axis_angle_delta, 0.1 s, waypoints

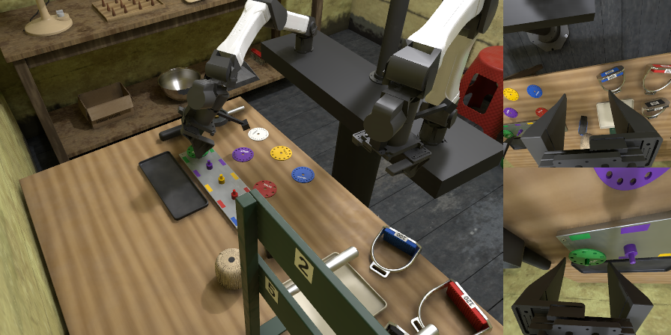R 597 -62 41, 58 -18 -80, 30 95 1, 75. L 302 401 201, 0 -1 -100, 2 100 -1, 75. Camera 901 828 823, -35 -64 -68, -87 50 -3

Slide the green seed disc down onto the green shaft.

right position: 0.1 0.0 0.4; rotation: 0.54 -0.84 0.02 0.6
left position: 2.5 -2.9 -1.9; rotation: 0.12 -0.85 0.51 5.5
